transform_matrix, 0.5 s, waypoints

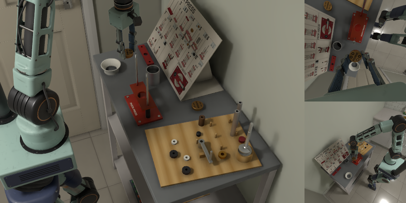R 387 258 215, 1 0 -100, -86 -51 -1, 44. Base. Camera 82 -848 1089, 24 66 -71, 94 -35 -1
matrix: 0.511 -0.860 0.008 0.387 -0.860 -0.511 0.004 0.258 0.001 -0.009 -1.000 0.215; gripper: 0.044
base: 0.000 0.000 0.000

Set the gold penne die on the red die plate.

matrix: 0.597 -0.802 0.007 0.398 -0.802 -0.597 0.004 0.188 0.001 -0.008 -1.000 0.267; gripper: 0.034
